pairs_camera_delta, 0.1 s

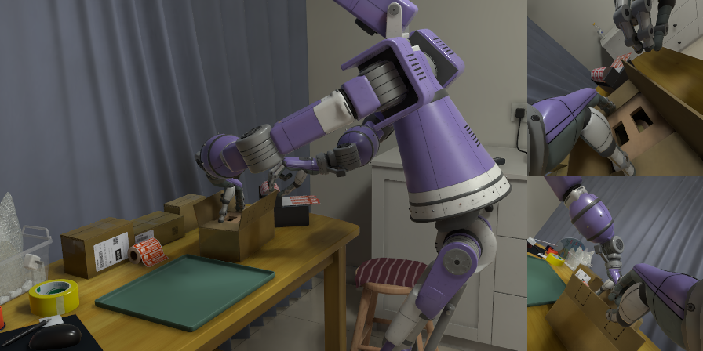R 39 42 1937, -59 78 21, -80 -58 -13, 15, tips 15 32 124, 24 62 126, 7 62 126, -10 40 66. L -96 110 1987, -5 95 31, -43 25 -86, 96, tips 15 12 123, 24 -105 124, 6 -107 125, -10 -40 66. Base. Camera 682, -3 -97 -24

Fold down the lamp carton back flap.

R: position x=-2 y=+22 z=+3 rotation rx=+0.2 ry=+8.5 rz=+3.4 grip=+1 thumb thumb_x=+0 thumb_y=+0 thumb_z=+0 index index_x=+0 index_y=+0 index_z=+0 middle middle_x=+0 middle_y=+0 middle_z=+0 ring ring_x=+0 ring_y=+0 ring_z=+0 | L: position x=+0 y=+4 z=+0 rotation rx=-0.4 ry=+0.0 rz=+0.0 thumb thumb_x=+0 thumb_y=-2 thumb_z=+1 index index_x=+0 index_y=-1 index_z=+0 middle middle_x=-1 middle_y=+0 middle_z=+0 ring ring_x=+0 ring_y=+0 ring_z=+0
